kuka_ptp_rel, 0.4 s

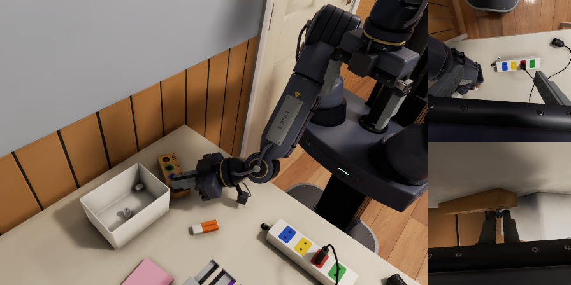R joints -42 69 -29 89 -80 51 138, 610 -141 859, 61 -64 -47, 72 69 0, 10. L joints -49 13 -15 86 -13 93 35, 368 86 1150, 0 0 -100, 0 100 0, 110. Torso joints 477. Camera 875 304 1486, -47 -56 -69, -80 59 7

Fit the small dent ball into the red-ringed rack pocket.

R: PTP_REL {A1 0.06, A2 0.16, A3 -0.07, A4 0.11, A5 -0.15, A6 -0.13, A7 0.29}
R: GRIP(25.0)
